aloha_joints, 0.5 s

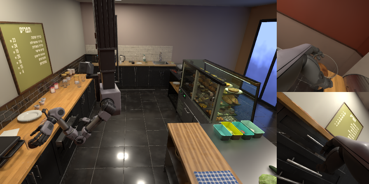R joints -36 16 106 77 33 -56, 331 -408 121, 69 -31 -65, 59 -28 76, 35, tips 15 22 124, 23 71 125, 5 72 125, -13 71 122, -33 72 109. L joints 43 4 112 -45 -100 91, 557 423 619, 84 20 -50, 23 -97 0, 78, tips 15 0 124, 25 -92 125, 5 -93 125, -15 -91 121, -36 -86 109. Torso joints 460. Base. Camera 182 1371 1287, -31 -87 -39, -95 33 2
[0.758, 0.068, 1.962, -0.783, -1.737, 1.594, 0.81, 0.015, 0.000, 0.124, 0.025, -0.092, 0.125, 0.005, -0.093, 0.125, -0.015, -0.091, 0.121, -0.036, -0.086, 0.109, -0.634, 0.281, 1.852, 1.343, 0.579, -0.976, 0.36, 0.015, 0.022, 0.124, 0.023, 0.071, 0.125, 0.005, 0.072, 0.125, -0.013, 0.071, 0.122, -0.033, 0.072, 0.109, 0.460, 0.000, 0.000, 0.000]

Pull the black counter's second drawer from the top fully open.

[0.758, 0.069, 1.962, -0.782, -1.737, 1.594, 0.65, 0.016, -0.012, 0.125, 0.025, -0.086, 0.126, 0.005, -0.090, 0.125, -0.015, -0.089, 0.122, -0.036, -0.086, 0.109, -0.355, 0.177, 1.258, 0.533, 0.719, -0.255, 0.36, 0.015, 0.023, 0.125, 0.023, 0.072, 0.125, 0.005, 0.071, 0.125, -0.013, 0.071, 0.122, -0.033, 0.072, 0.109, 0.460, 0.000, 0.000, 0.000]
